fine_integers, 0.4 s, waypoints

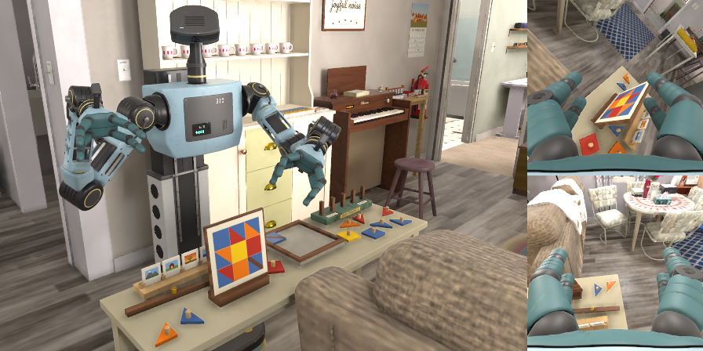R 394 -462 1171, 93 -15 -33, -15 -99 2, 112, tips 19 -66 131, 19 66 131, -19 66 131, -19 -66 131. L 610 -115 1048, 29 -85 -44, -70 -50 51, 77, tips 19 46 131, 19 -48 131, -19 -48 131, -19 48 131. Base. Camera 1298 -841 1407, -70 64 -31, 68 74 0
39387,-46207,117137,24798,-1683,17515,11170,1858,-6587,13115,1857,6570,13121,-1857,6570,13121,-1857,-6571,13121,60965,-11525,104786,20121,-6702,8054,7723,1858,4580,13139,1857,-4763,13144,-1857,-4764,13144,-1857,4760,13145,0,0,0

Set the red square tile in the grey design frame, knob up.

39389,-46207,117129,24792,-1677,17501,11170,1858,-6583,13117,1857,6567,13123,-1857,6567,13123,-1857,-6567,13123,56536,-9676,100818,20913,-8079,8175,4473,1858,2734,13141,1857,-3059,13144,-1857,-3059,13144,-1857,3055,13146,-12,16,1
